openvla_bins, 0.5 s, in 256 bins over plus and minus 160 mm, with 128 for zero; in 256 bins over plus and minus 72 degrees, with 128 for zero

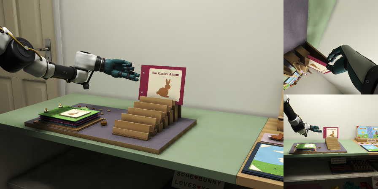R -31 -72 1301, 84 27 -47, 49 1 87, 13, tips 15 33 124, 24 61 125, 6 61 125, -10 40 65, -21 39 59. Base. Camera 400, -1 -97 -23

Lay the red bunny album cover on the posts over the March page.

128 127 127 128 128 128 37 128 128 128 128 128 128 128 128 128 128 128 128 128 128 128 128 128 128
